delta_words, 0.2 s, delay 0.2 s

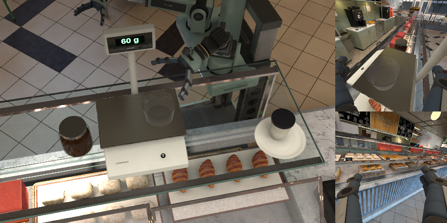R -413 1461 1709, -36 7 -93, -92 -21 34, 126, tips 0 -75 146, 12 74 147, -12 74 147. L -9 1135 990, -78 38 -49, -53 0 85, 126, tips 0 95 132, 12 -94 134, -12 -94 134. Camera 2711, 0 80 60, 100 0 0

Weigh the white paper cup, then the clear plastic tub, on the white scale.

done
